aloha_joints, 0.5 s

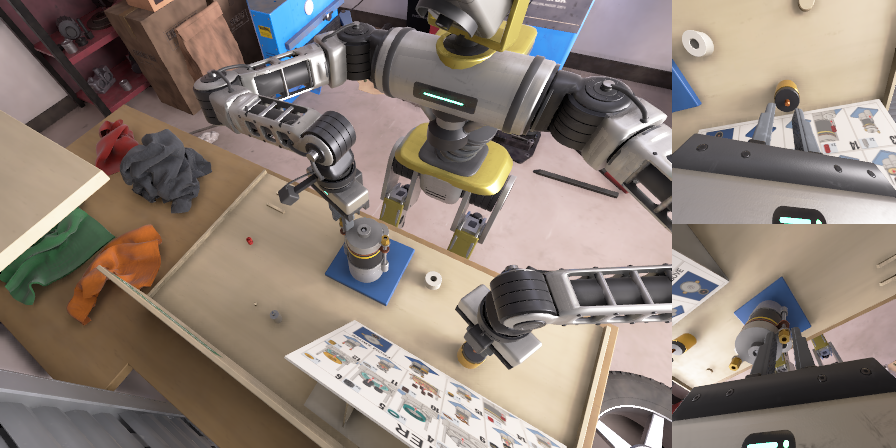R joints 93 31 -80 117 98 -99 -76, 348 -78 1038, 0 0 -100, -29 -96 0, 22. L joints 86 58 -88 114 -92 89 -147, 403 234 957, 0 0 -100, 40 92 0, 25. Torso joints 426. Base. Camera 628 167 1586, -40 -38 -83, -55 83 -11
[1.506, 1.005, -1.542, 1.986, -1.611, 1.559, -2.571, 0.23, 1.631, 0.549, -1.398, 2.049, 1.715, -1.727, -1.332, 0.20, 0.426, 0.000, 0.000, 0.000]

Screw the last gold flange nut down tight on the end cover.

[1.503, 1.005, -1.543, 1.985, -1.614, 1.556, -2.572, 0.23, 1.592, 0.541, -1.362, 2.049, 1.692, -1.760, -2.283, 0.20, 0.428, 0.000, 0.000, 0.000]
